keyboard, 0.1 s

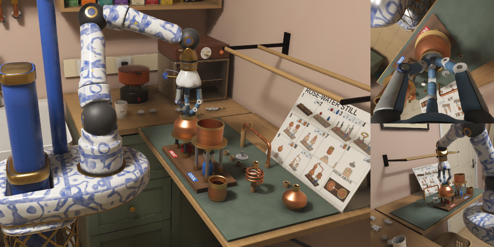R 24 515 1368, 1 100 -2, 80 0 60, 11, tips 0 -12 147, 12 7 147, -12 7 147. Base. Camera 708, 1 38 92, 100 -3 0

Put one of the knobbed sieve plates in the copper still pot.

> r2 z3 index 2 1 0 middle -2 1 0
